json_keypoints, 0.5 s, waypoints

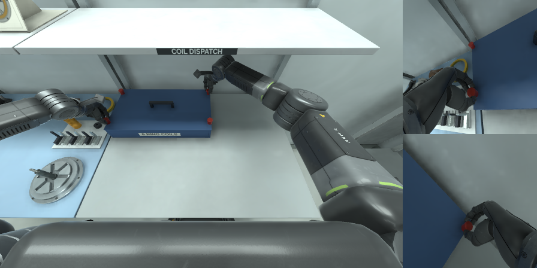R 681 -40 98, 4 2 -100, 96 26 4, 16, tips 14 31 123, 25 62 125, 5 63 124, -10 43 56, -22 42 51. L 473 443 98, 1 -3 -100, -94 -35 0, 16, tips 13 -31 124, 24 -63 125, 5 -62 124, -10 -43 56, -22 -42 51. Base. Head 0 54. Camera 75 0 574, 56 0 -83, 0 -100 0
{"right": {"points": [676.7, -42.3, 217.7, 664.1, -44.3, 97.1, 698.5, -35.0, 98.6], "thumb": [14.0, 31.5, 123.2], "index": [25.0, 61.7, 124.9], "middle": [5.5, 62.5, 124.2], "ring": [-10.3, 43.2, 56.2], "little": [-21.8, 42.0, 51.1]}, "left": {"points": [471.6, 445.9, 217.8, 456.3, 436.4, 97.8, 490.4, 449.0, 97.9], "thumb": [13.5, -30.8, 124.0], "index": [23.7, -62.5, 124.8], "middle": [5.1, -61.8, 123.9], "ring": [-9.9, -43.1, 56.0], "little": [-21.9, -41.9, 51.0]}, "base": [0.0, 0.0, 0.000], "head": [0.000, 0.948]}

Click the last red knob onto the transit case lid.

{"right": {"points": [678.5, -42.2, 218.4, 671.4, -42.9, 98.1, 691.3, -37.6, 98.7], "thumb": [19.2, 65.0, 108.7], "index": [21.1, 44.4, 118.4], "middle": [5.4, 45.5, 117.1], "ring": [-10.8, 42.7, 56.6], "little": [-21.3, 42.0, 51.0]}, "left": {"points": [472.5, 445.3, 218.3, 462.3, 438.3, 98.5, 482.3, 445.6, 98.3], "thumb": [18.4, -63.7, 110.0], "index": [21.3, -47.4, 119.4], "middle": [5.4, -48.0, 118.3], "ring": [-9.9, -43.3, 55.7], "little": [-21.5, -41.9, 51.1]}, "base": [0.1, 0.0, 0.000], "head": [-0.001, 0.948]}
